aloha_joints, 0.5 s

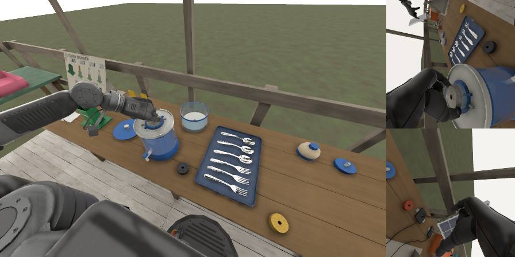R joints 96 81 -75 90 54 -69 -9, 503 -618 309, 7 -64 -76, 99 10 0, 62, tips 15 -8 124, 15 95 126, 6 43 74, -10 40 66, -22 39 60. L joints 97 102 -90 127 109 -46 -73, 376 353 207, 56 11 -82, -18 98 0, 33, tips 15 -14 125, 15 -79 126, 6 -45 63, -10 -43 56, -22 -42 51. Torso joints 267. Base. Head 24 45. Camera 94 33 575, 60 29 -75, 40 -91 -2
[1.689, 1.781, -1.580, 2.222, 1.895, -0.808, -1.271, 0.34, 0.015, -0.014, 0.125, 0.015, -0.079, 0.126, 0.006, -0.045, 0.063, -0.010, -0.043, 0.056, -0.022, -0.042, 0.051, 1.678, 1.405, -1.302, 1.569, 0.945, -1.208, -0.165, 0.65, 0.015, -0.008, 0.124, 0.015, 0.095, 0.126, 0.006, 0.043, 0.074, -0.010, 0.040, 0.066, -0.022, 0.039, 0.060, 0.267, 0.000, 0.000, 0.000, 0.417, 0.786]

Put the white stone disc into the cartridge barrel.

[1.729, 1.721, -1.480, 2.184, 1.927, -0.913, -1.205, 0.44, 0.015, -0.007, 0.125, 0.015, -0.087, 0.126, 0.006, -0.044, 0.068, -0.010, -0.041, 0.058, -0.021, -0.040, 0.054, 1.468, 1.331, -1.377, 1.445, 0.849, -0.937, -0.038, 0.58, 0.015, -0.002, 0.124, 0.015, 0.091, 0.126, 0.006, 0.043, 0.074, -0.009, 0.040, 0.066, -0.021, 0.039, 0.060, 0.267, 0.000, 0.000, 0.000, 0.417, 0.786]
